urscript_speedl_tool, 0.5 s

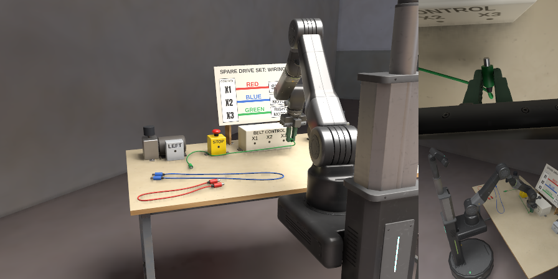R 365 434 1610, -6 98 19, 96 0 28, 15. Base. Camera 509, -1 26 97, 100 3 0

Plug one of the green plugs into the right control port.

speedl(in_tool([0.050, 0.009, 0.053, -0.01, 0.01, 0.05]), a=5)
rq_move(255)
set_base([0.000, 0.000, 0.000])
